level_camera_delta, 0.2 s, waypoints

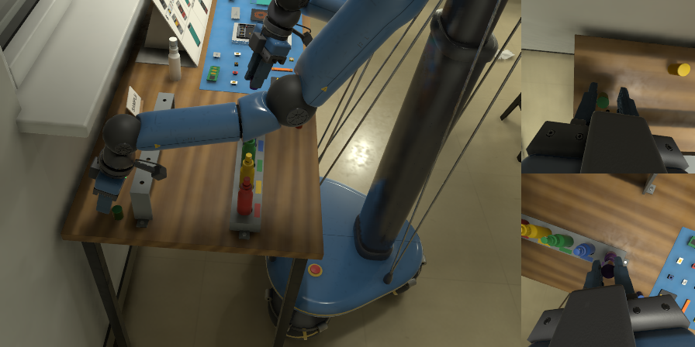R 41 704 946, -31 94 -16, -46 0 89, 21. L -271 840 658, -30 95 5, 13 -1 99, 35. Base. Camera 891, 6 74 67, 100 -8 0

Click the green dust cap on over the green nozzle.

R500500500500500500479 L496520496499490499500 B500500500
